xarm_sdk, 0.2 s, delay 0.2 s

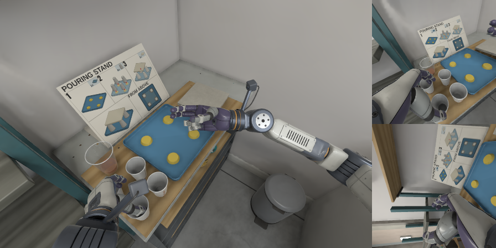R 571 -139 1174, 7 91 41, 91 11 -39, 66, tips 15 6 125, 24 87 126, 6 88 125, -10 40 66, -21 39 60. L 527 73 1058, 4 -37 -93, -99 -11 0, 79, tips 15 0 124, 24 -94 125, 6 -94 125, -10 -40 67, -21 -39 60. Base. Camera 320 50 1515, 51 -40 -77, -63 -78 -1
right.set_servo_cartesian([571.0, -139.5, 1174.1, -43.7, -55.3, -45.0])
right.set_gripper_position(585)
right.move_thumb(15.0, 6.4, 124.6)
right.move_index(23.6, 87.2, 125.5)
right.move_middle(6.0, 87.7, 125.4)
right.move_ring(-10.0, 40.4, 66.0)
right.move_little(-21.5, 39.3, 59.5)
left.set_servo_cartesian([527.1, 72.5, 1058.3, 179.9, -22.1, -83.6])
left.set_gripper_position(703)
left.move_thumb(15.1, 0.4, 124.1)
left.move_index(23.8, -94.0, 125.5)
left.move_middle(6.2, -94.1, 125.4)
left.move_ring(-10.0, -40.0, 66.5)
left.move_little(-21.0, -39.1, 59.5)
base.move(0.0, 0.0, 0.0)

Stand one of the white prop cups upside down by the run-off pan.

right.set_servo_cartesian([571.1, -139.2, 1133.9, -43.6, -55.3, -45.1])
right.set_gripper_position(586)
right.move_thumb(15.1, 6.1, 124.6)
right.move_index(23.5, 87.4, 125.5)
right.move_middle(6.0, 87.2, 125.9)
right.move_ring(-10.1, 40.2, 65.4)
right.move_little(-21.2, 39.3, 59.6)
left.set_servo_cartesian([527.2, 72.8, 1018.0, 180.0, -22.1, -83.7])
left.set_gripper_position(707)
left.move_thumb(15.2, 1.2, 124.9)
left.move_index(23.9, -94.4, 125.5)
left.move_middle(6.2, -94.5, 125.4)
left.move_ring(-10.2, -39.9, 66.0)
left.move_little(-21.4, -39.2, 59.5)
